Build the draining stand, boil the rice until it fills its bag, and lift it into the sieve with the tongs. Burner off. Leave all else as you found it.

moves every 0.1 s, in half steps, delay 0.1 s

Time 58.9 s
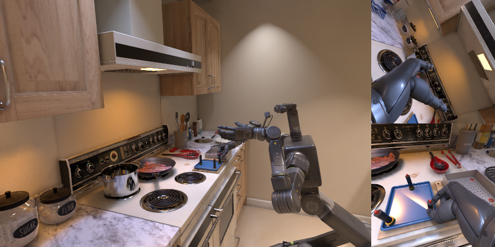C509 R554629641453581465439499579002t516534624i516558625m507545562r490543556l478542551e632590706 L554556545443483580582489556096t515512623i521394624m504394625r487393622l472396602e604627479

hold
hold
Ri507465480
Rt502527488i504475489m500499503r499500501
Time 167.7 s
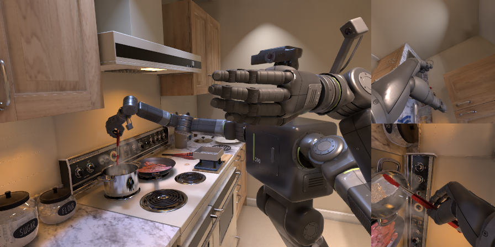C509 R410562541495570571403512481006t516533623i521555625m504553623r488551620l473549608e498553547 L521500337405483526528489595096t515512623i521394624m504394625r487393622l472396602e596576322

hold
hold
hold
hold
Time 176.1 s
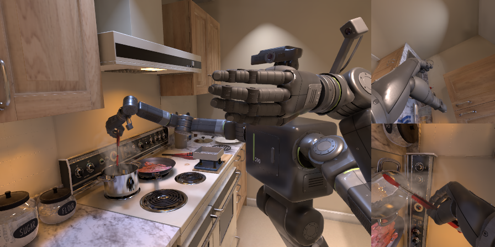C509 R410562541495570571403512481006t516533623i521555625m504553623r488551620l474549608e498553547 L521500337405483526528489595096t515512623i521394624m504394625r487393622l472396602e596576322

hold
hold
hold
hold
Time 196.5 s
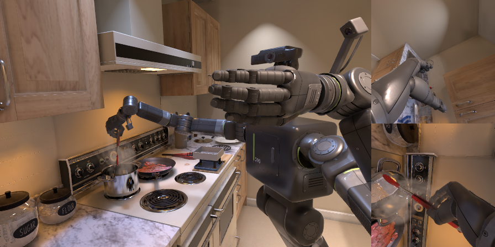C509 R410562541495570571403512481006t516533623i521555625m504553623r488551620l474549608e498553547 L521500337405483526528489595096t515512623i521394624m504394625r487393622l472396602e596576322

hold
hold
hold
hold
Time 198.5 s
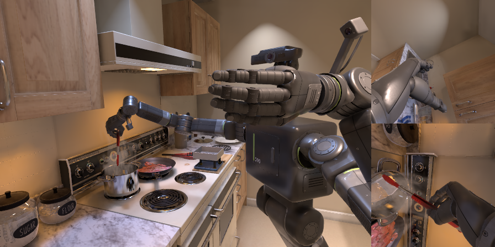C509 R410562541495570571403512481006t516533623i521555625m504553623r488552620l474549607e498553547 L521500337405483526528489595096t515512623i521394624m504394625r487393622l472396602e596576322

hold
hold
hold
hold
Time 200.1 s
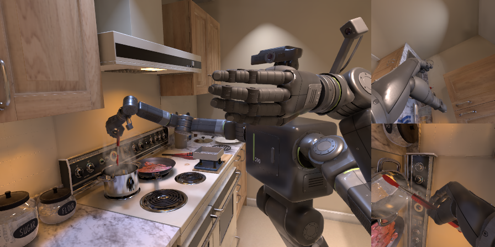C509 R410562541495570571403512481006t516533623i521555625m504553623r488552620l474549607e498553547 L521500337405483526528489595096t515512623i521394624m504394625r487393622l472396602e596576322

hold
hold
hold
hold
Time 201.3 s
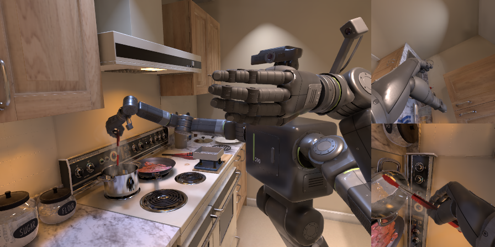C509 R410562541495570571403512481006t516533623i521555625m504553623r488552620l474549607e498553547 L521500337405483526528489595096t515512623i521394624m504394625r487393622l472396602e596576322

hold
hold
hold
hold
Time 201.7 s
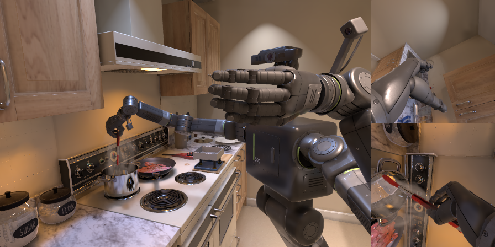C509 R410562541495570571403512481006t516533623i521555625m504553623r488552620l474549607e498553547 L521500337405483526528489595096t515512623i521394624m504394625r487393622l472396602e596576322

hold
hold
hold
hold
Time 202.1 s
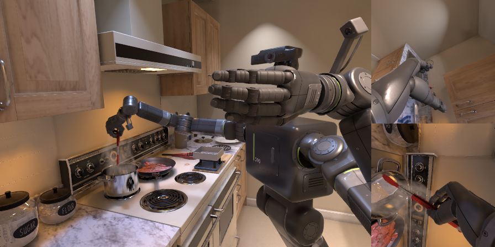C509 R410562541495570571403512481006t516533623i521555625m504553623r488552620l474549607e498553547 L521500337405483526528489595096t515512623i521394624m504394625r487393622l472396602e596576322

hold
hold
hold
hold
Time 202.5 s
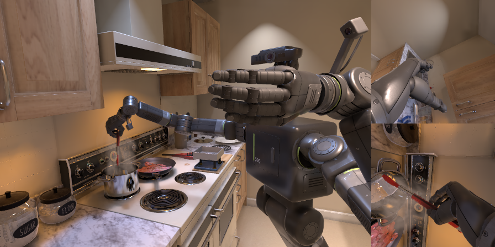C509 R410562541495570571403512481006t516533623i521555625m504553623r488552620l474549607e498553547 L521500337405483526528489595096t515512623i521394624m504394625r487393622l472396602e596576322

hold
hold
hold
hold
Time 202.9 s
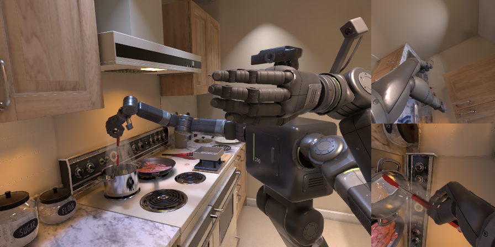C509 R410562541495570571403512481006t516533623i521555625m504553623r488552620l474549607e498553547 L521500337405483526528489595096t515512623i521394624m504394625r487393622l472396602e596576322

hold
hold
hold
hold
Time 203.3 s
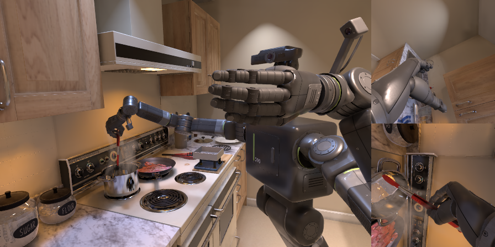C509 R410562541495570571403512481006t516533623i521555625m504553623r488552620l474549607e498553547 L521500337405483526528489595096t515512623i521394624m504394625r487393622l472396602e596576322

hold
hold
hold
hold
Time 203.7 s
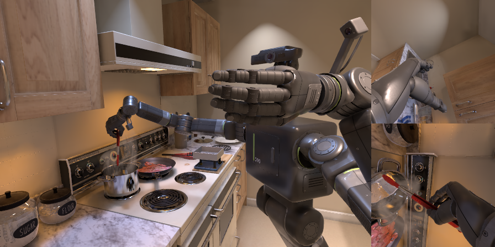C509 R410562541495570571403512481006t516533623i521555625m504553623r488552620l474549607e498553547 L521500337405483526528489595096t515512623i521394624m504394625r487393622l472396602e596576322

hold
hold
hold
hold
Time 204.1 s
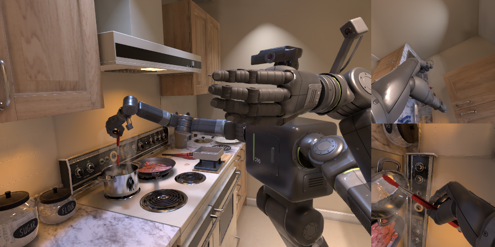C509 R410562541495570571403512481006t516533623i521555625m504553623r488552620l474549607e498553547 L521500337405483526528489595096t515512623i521394624m504394625r487393622l472396602e596576322

hold
hold
hold
hold
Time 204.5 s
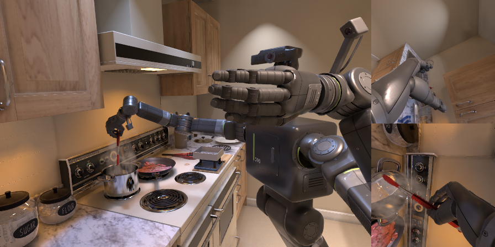C509 R410562541495570571403512481006t516533623i521555625m504553623r488552620l474549607e498553547 L521500337405483526528489595096t515512623i521394624m504394625r487393622l472396602e596576322

hold
hold
hold
hold
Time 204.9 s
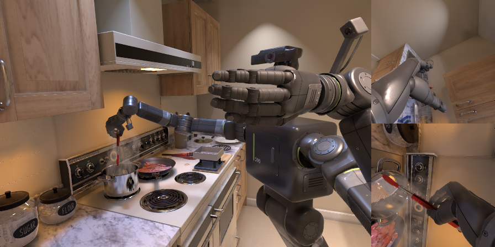C509 R410562541495570571403512481006t516533623i521555625m504553623r488552620l474549607e498553547 L521500337405483526528489595096t515512623i521394624m504394625r487393622l472396602e596576322

hold
hold
hold
hold
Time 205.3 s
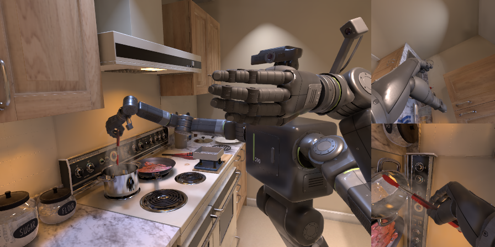C509 R410562541495570571403512481006t516533623i521555625m504553623r488552620l474549607e498553547 L521500337405483526528489595096t515512623i521394624m504394625r487393622l472396602e596576322

hold
hold
hold
hold
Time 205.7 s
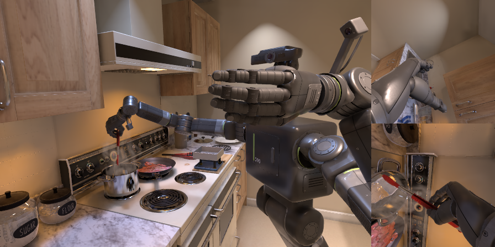C509 R410562541495570571403512481006t516533623i521555625m504553623r488552620l474549607e498553547 L521500337405483526528489595096t515512623i521394624m504394625r487393622l472396602e596576322

hold
hold
hold
hold
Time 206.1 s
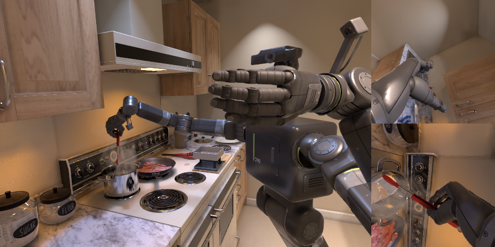C509 R410562541495570571403512481006t516533623i521555625m504553623r488552620l474549607e498553547 L521500337405483526528489595096t515512623i521394624m504394625r487393622l472396602e596576322

hold
hold
hold
hold
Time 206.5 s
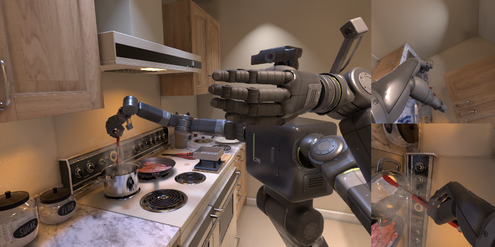C509 R410562541495570571403512481006t516533623i521555625m504553623r488552620l474549607e498553547 L521500337405483526528489595096t515512623i521394624m504394625r487393622l472396602e596576322

Rr500498499l501499500
hold
hold
hold
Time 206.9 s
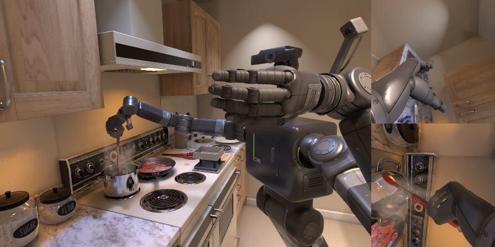C509 R410562541495570571403512481006t516533623i521555625m504553623r488552620l474550608e498553547 L521500337405483526528489595096t515512623i521394624m504394625r487393622l472396602e596576322

hold
hold
hold
hold
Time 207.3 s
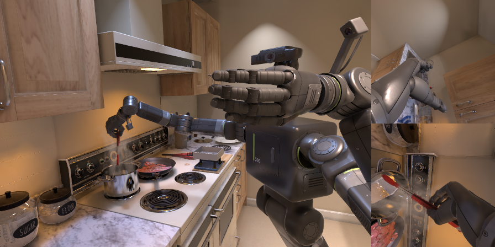C509 R410562541495570571403512481006t516533623i521555625m504553623r488552620l474550608e498553547 L521500337405483526528489595096t515512623i521394624m504394625r487393622l472396602e596576322

hold
hold
hold
hold
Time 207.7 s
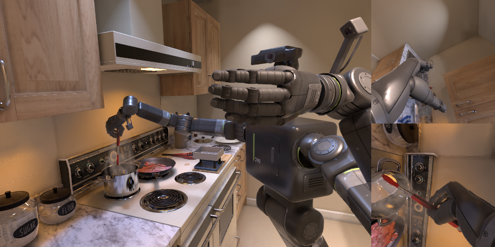C509 R410562541495570571403512481006t516533623i521555625m504553623r488552620l474550608e498553547 L521500337405483526528489595096t515512623i521394624m504394625r487393622l472396602e596576322

hold
hold
hold
hold
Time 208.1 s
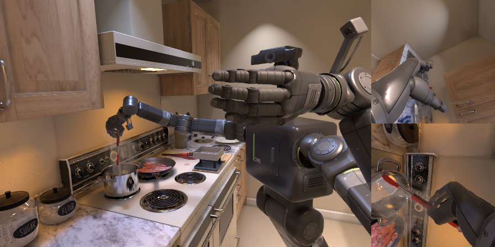C509 R410562541495570571403512481006t516533623i521555625m504553623r488552620l474550608e498553547 L521500337405483526528489595096t515512623i521394624m504394625r487393622l472396602e596576322

hold
hold
hold
Rr500499500l499499500
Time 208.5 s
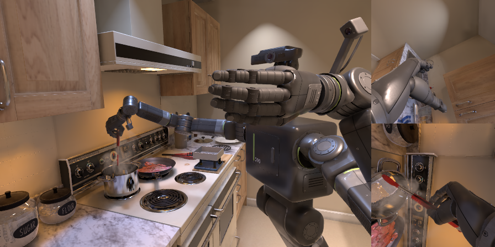C509 R410562541495570571403512481006t516533623i521555625m504553623r488552620l474550608e498553547 L521500337405483526528489595096t515512623i521394624m504394625r487393622l472396602e596576322

hold
hold
hold
hold
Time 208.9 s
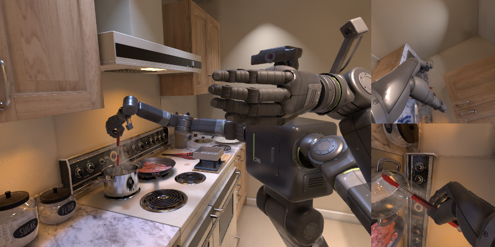C509 R410562541495570571403512481006t516533623i521555625m504553623r488552620l473550608e498553547 L521500337405483526528489595096t515512623i521394624m504394625r487393622l472396602e596576322

hold
hold
hold
hold
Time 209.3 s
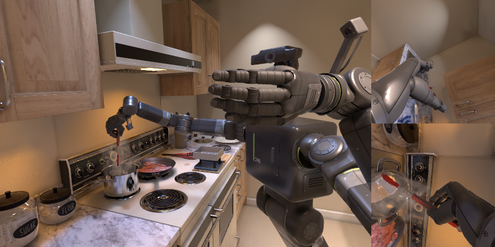C509 R410562541495570571403512481006t516533623i521555625m504553623r488552620l473550608e498553547 L521500337405483526528489595096t515512623i521394624m504394625r487393622l472396602e596576322

hold
hold
Rr500497499l501499499
hold
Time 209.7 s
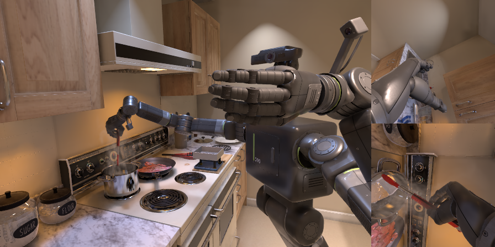C509 R410562541495570571403512481006t516533623i521555625m504553623r488552620l473550608e498553547 L521500337405483526528489595096t515512623i521394624m504394625r487393622l472396602e596576322

hold
hold
hold
hold
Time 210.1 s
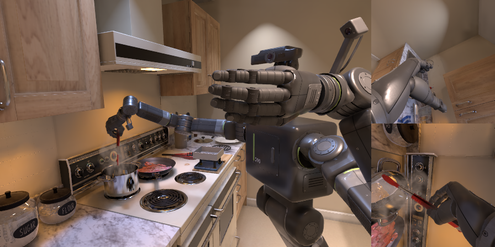C509 R410562541495570571403512481006t516533623i521555625m504553623r487552620l473550608e498553547 L521500337405483526528489595096t515512623i521394624m504394625r487393622l472396602e596576322

hold
hold
hold
hold
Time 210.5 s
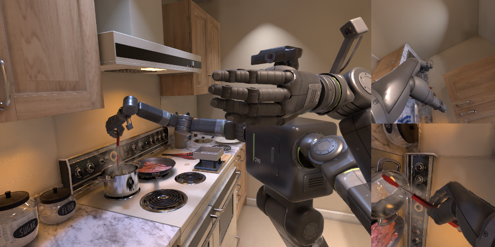C509 R410562541495570571403512481006t516533623i521555625m504553623r487552620l473550608e498553547 L521500337405483526528489595096t515512623i521394624m504394625r487393622l472396602e596576322

hold
hold
hold
hold
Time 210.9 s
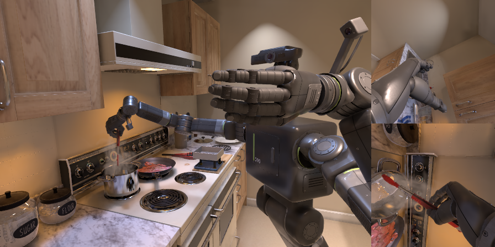C509 R410562541495570571403512481006t516533623i521555625m504553623r487552620l473550608e498553547 L521500337405483526528489595096t515512623i521394624m504394625r487393622l472396602e596576322

hold
hold
hold
hold
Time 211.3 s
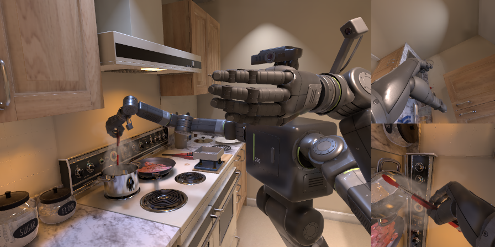C509 R410562541495570571403512481006t516533623i521555625m504553623r487552620l473550608e498553547 L521500337405483526528489595096t515512623i521394624m504394625r487393622l472396602e596576322

hold
hold
hold
hold
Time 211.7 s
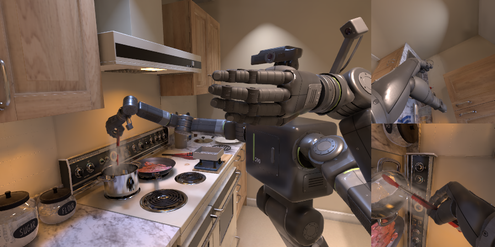C509 R410562541495570571403512481006t516533623i521555625m504553623r487552620l473550608e498553547 L521500337405483526528489595096t515512623i521394624m504394625r487393622l472396602e596576322

hold
hold
hold
hold
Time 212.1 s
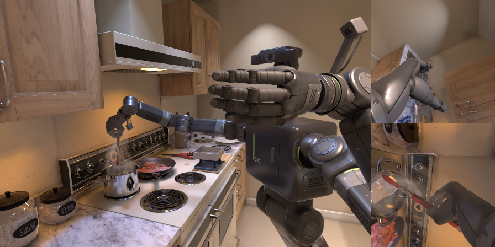C509 R410562541495570571403512481006t516533623i521555625m504553623r487552620l473550608e498553547 L521500337405483526528489595096t515512623i521394624m504394625r487393622l472396602e596576322

hold
hold
hold
hold
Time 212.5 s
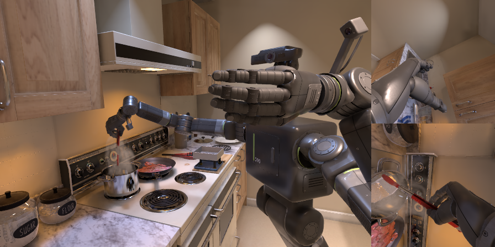C509 R410562541495570571403512481006t516533623i521555625m504553623r487552620l473550608e498553547 L521500337405483526528489595096t515512623i521394624m504394625r487393622l472396602e596576322

hold
hold
hold
hold
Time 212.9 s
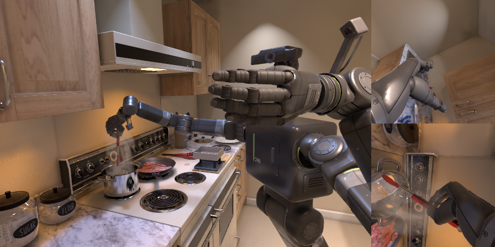C509 R410562541495570571403512481006t516533623i521555625m504553623r487552620l473550608e498553547 L521500337405483526528489595096t515512623i521394624m504394625r487393622l472396602e596576322

hold
hold
hold
hold
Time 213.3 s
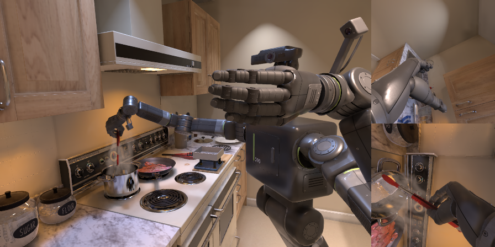C509 R410562541495570571403512481006t516533623i521555625m504553623r487552620l473550608e498553547 L521500337405483526528489595096t515512623i521394624m504394625r487393622l472396602e596576322

hold
hold
hold
hold
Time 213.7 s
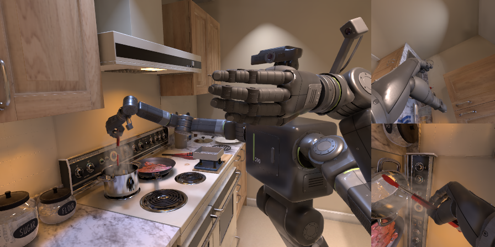C509 R410562541495570571403512481006t516533623i521555625m504553623r487552620l473550608e498553547 L521500337405483526528489595096t515512623i521394624m504394625r487393622l472396602e596576322

hold
hold
hold
hold
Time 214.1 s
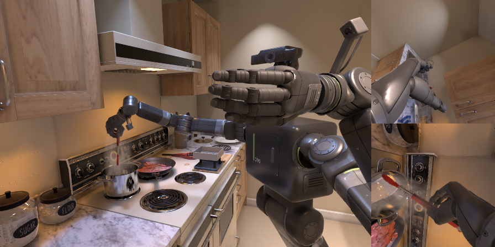C509 R410562541495570571403512481006t516533623i521555625m504553623r487552620l473550608e498553547 L521500337405483526528489595096t515512623i521394624m504394625r487393622l472396602e596576322

hold
hold
hold
hold
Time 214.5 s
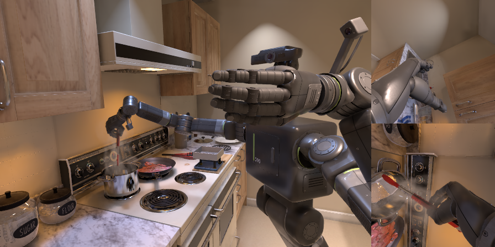C509 R410562541495570571403512481006t516533623i521555625m504553623r487552620l473550608e498553547 L521500337405483526528489595096t515512623i521394624m504394625r487393622l472396602e596576322

hold
hold
hold
hold
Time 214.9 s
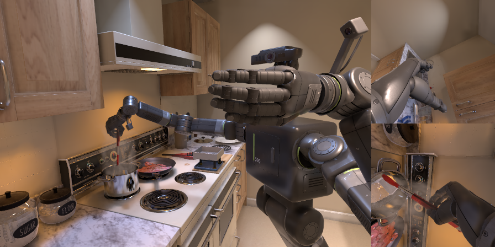C509 R410562541495570571403512481006t516533623i521555625m504553623r487552620l473550608e498553547 L521500337405483526528489595096t515512623i521394624m504394625r487393622l472396602e596576322

hold
hold
hold
hold
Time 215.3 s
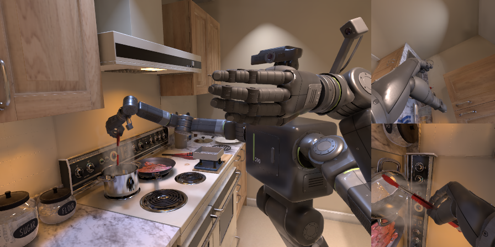C509 R410562541495570571403512481006t516533623i521555625m504553623r487552620l473550608e498553547 L521500337405483526528489595096t515512623i521394624m504394625r487393622l472396602e596576322

hold
hold
hold
Rr501496499l500499500
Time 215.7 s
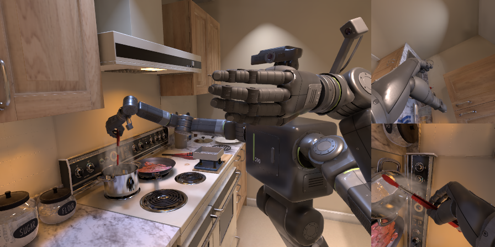C509 R410562541495570571403512481006t516533623i521555625m504553623r487552620l473550608e498553547 L521500337405483526528489595096t515512623i521394624m504394625r487393622l472396602e596576322

hold
hold
hold
hold
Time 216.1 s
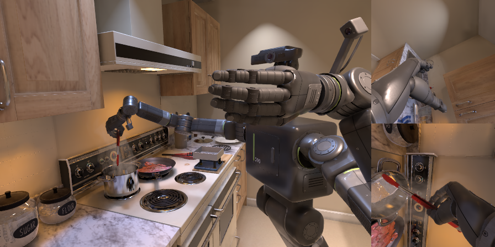C509 R410562541495570571403512481006t516533623i521555625m504553623r488551621l473550608e498553547 L521500337405483526528489595096t515512623i521394624m504394625r487393622l472396602e596576322

hold
hold
hold
hold
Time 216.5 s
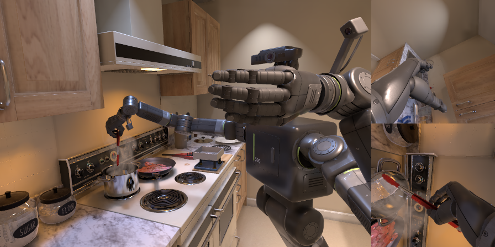C509 R410562541495570571403512481006t516533623i521555625m504553623r488551621l473550608e498553547 L521500337405483526528489595096t515512623i521394624m504394625r487393622l472396602e596576322

hold
hold
hold
Rr500495498l501498499
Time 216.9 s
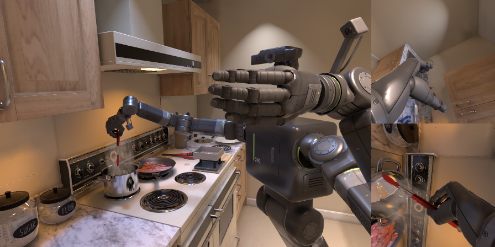C509 R410562541495570571403512481006t516533623i521555625m504553623r488551621l473550608e498553547 L521500337405483526528489595096t515512623i521394624m504394625r487393622l472396602e596576322

hold
hold
hold
hold
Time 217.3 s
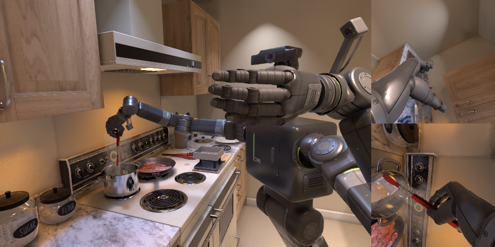C509 R410562541495570571403512481006t516533623i521555625m504553623r487551621l473549608e498553547 L521500337405483526528489595096t515512623i521394624m504394625r487393622l472396602e596576322

hold
hold
hold
hold
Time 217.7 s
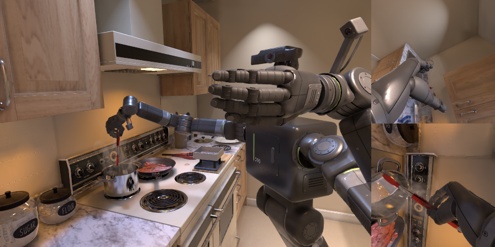C509 R410562541495570571403512481006t516533623i521555625m504553623r487551621l473549608e498553547 L521500337405483526528489595096t515512623i521394624m504394625r487393622l472396602e596576322

hold
hold
hold
hold
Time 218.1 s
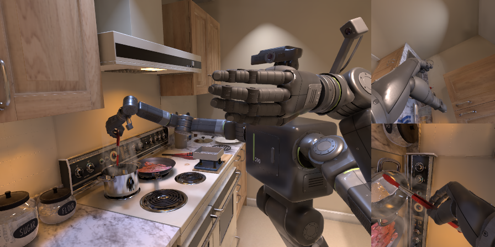C509 R410562541495570571403512481006t516533623i521555625m504553623r487551621l473549608e498553547 L521500337405483526528489595096t515512623i521394624m504394625r487393622l472396602e596576322

hold
hold
hold
hold
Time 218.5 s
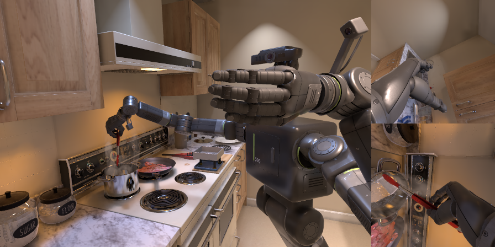C509 R410562541495570571403512481006t516533623i521555625m504553623r487551621l473549608e498553547 L521500337405483526528489595096t515512623i521394624m504394625r487393622l472396602e596576322

Rr502495498l500499500
hold
hold
hold
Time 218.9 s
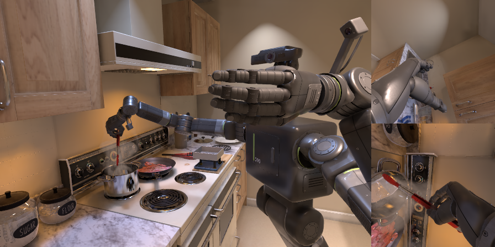C509 R410562541495570571403512481006t516533623i521555625m504553623r488551621l473549608e498553547 L521500337405483526528489595096t515512623i521394624m504394625r487393622l472396602e596576322

hold
hold
hold
hold
